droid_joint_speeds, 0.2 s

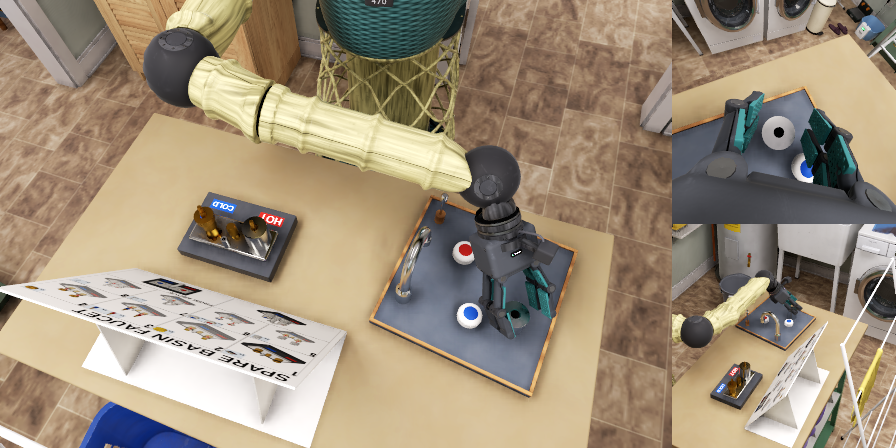R joints 95 7 83 89 60 57 59, 819 304 83, 54 38 -75, 58 -82 0, 61. Torso joints 603. Camera 1110 117 834, -47 -14 -87, -17 98 -7

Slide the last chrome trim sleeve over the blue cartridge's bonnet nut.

[-0.06, -0.01, -0.05, 0.00, -0.07, -0.05, 0.04, 0.53, 0.000]
